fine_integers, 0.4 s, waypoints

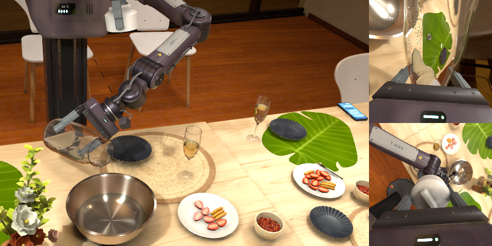R 469 59 434, 19 15 -97, 91 -39 12, 84. L 575 -97 140, 11 -83 -55, -12 -56 82, 94. Camera 1494 -249 813, -75 39 -54, 39 91 13
46932,5923,43363,-25801,-17264,-3803,8437,57454,-9671,14028,21595,-697,1869,9429

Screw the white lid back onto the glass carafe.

46913,5935,43422,-25812,-17272,-3807,7000,56557,-9497,16813,22119,-2395,4931,8000
